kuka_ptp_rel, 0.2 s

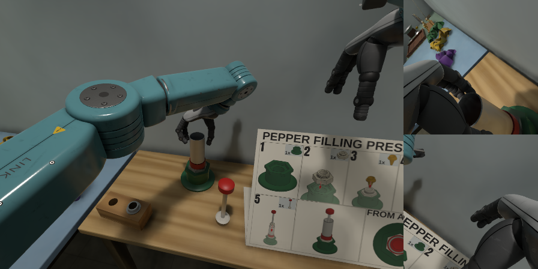R joints 113 31 -56 96 69 -111 55, 544 -162 372, 0 0 -100, 100 0 0, 96, tips 15 -12 123, 21 106 124, 4 106 125. L joints 111 -1 -101 45 75 -113 126, 628 135 174, 0 0 -100, -5 -100 0, 57, tips 15 -11 124, 21 -83 125, 4 -83 126. Torso joints 225. Base. Camera 190 20 497, 81 19 -56, 23 -97 0

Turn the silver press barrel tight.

L: PTP_REL {A1 -0.02, A2 -0.08, A3 -0.01, A4 -0.13, A5 -0.02, A6 0.01, A7 -0.06}
L: GRIP(48.8)
L: SET_thumb({thumb_x 0.0, thumb_y -5.4, thumb_z 0.0})
L: SET_index({index_x 0.0, index_y 5.5, index_z 0.0})
L: SET_middle({middle_x 0.0, middle_y 4.8, middle_z 0.0})
